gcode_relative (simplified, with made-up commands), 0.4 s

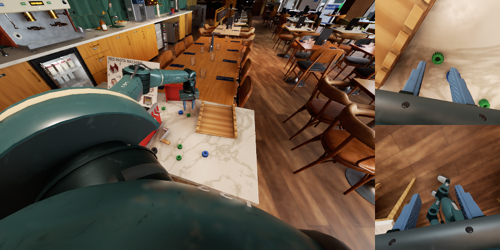R 255 -425 253, -3 0 -100, -82 -57 3, 59. L 509 526 71, 0 -1 -100, -87 49 0, 40. Base. Head 48 46. Camera 82 60 568, 46 52 -72, 75 -66 0

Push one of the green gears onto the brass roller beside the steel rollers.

T2 G91 G1 X0.4 Y2.3 Z-40.6 A0.0 B0.0 C0.0 S37.4
